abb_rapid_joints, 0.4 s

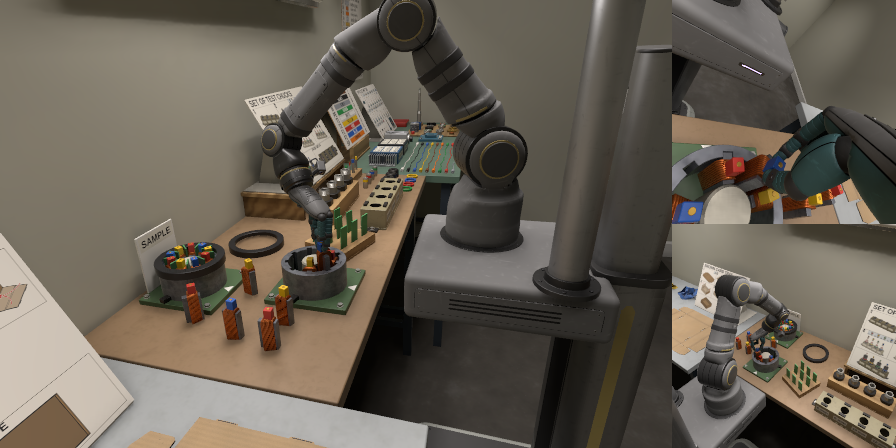R joints -18 26 -15 111 34 78 -153, 347 99 935, -3 3 -100, -75 66 4, 3, tips 13 27 104, 13 49 105, 5 38 53. Torso joints 576. Base. Camera 84 770 1274, 30 -87 -38, -95 -31 -5
MoveAbsJ [-18.5,26.2,-15.3,110.6,33.5,78.2,-153.3], vmax, fine, tool0;
g_MoveTo 3.4;
Set_thumb [13.0,27.3,104.0];
Set_index [13.2,48.9,105.3];
Set_middle [5.2,37.7,52.5];
Set_torso [576.0];
Set_base [0.0,0.0,0.0];

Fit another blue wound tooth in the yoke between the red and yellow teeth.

MoveAbsJ [-19.4,30.6,-16.5,110.8,35.6,75.1,-156.6], vmax, fine, tool0;
g_MoveTo 0.0;
Set_thumb [13.9,38.0,100.4];
Set_index [15.3,38.6,101.8];
Set_middle [5.2,37.7,52.4];
Set_torso [574.8];
Set_base [0.1,-0.1,0.0];
